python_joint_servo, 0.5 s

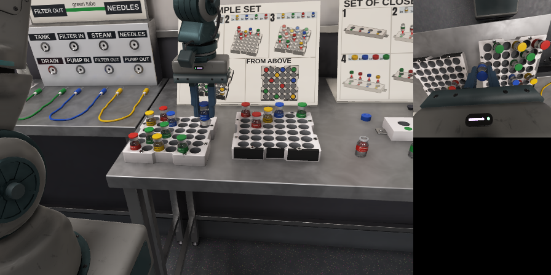R joints 11 23 -13 115 7 43 -28, 470 -163 111, -1 0 -100, -1 100 0, 22. Torso joints 551. Base. Camera -154 -304 426, 84 19 -51, 18 -98 -6
arm.servo_j([0.194, 0.400, -0.221, 2.015, 0.123, 0.748, -0.496])
arm.gripper.move(0.022)
torso.move(0.551)
base.move(0.000, 0.000, 0.000)

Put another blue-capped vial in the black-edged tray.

arm.servo_j([0.368, 0.561, -0.218, 1.722, 0.146, 0.876, -0.671])
arm.gripper.move(0.000)
